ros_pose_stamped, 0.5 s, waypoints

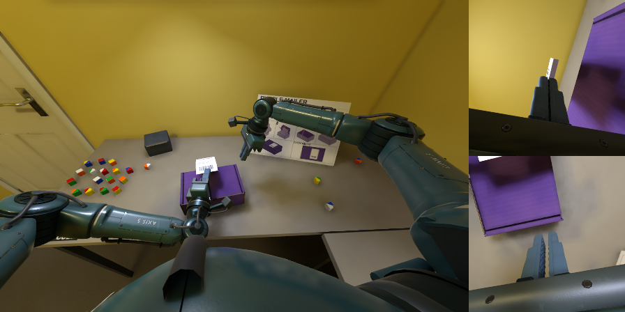R 537 -149 151, 2 30 -95, 100 1 3, 7. L 480 -4 153, 97 -25 -6, -7 0 -100, 0. Base. Head -13 43. Camera 110 -18 575, 71 -16 -69, -22 -98 0
right_pose: {position: {x: 0.5370, y: -0.1492, z: 0.1514}, orientation: {x: -0.695, y: -0.703, z: -0.115, w: 0.097}}
right_gripper: {position: 0.0067}
left_pose: {position: {x: 0.4802, y: -0.0041, z: 0.1533}, orientation: {x: -0.452, y: 0.572, z: -0.546, w: 0.413}}
left_gripper: {position: 0.0002}
base: {forward: 0.0000, left: 0.0000, turn_left: 0.000}
head: {pan: -0.220, tilt: 0.759}

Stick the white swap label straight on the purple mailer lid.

right_pose: {position: {x: 0.5370, y: -0.1492, z: 0.1509}, orientation: {x: -0.695, y: -0.703, z: -0.115, w: 0.097}}
right_gripper: {position: 0.0084}
left_pose: {position: {x: 0.4487, y: -0.0304, z: 0.1439}, orientation: {x: -0.446, y: 0.577, z: -0.550, w: 0.407}}
left_gripper: {position: 0.0000}
base: {forward: 0.0000, left: -0.0001, turn_left: 0.000}
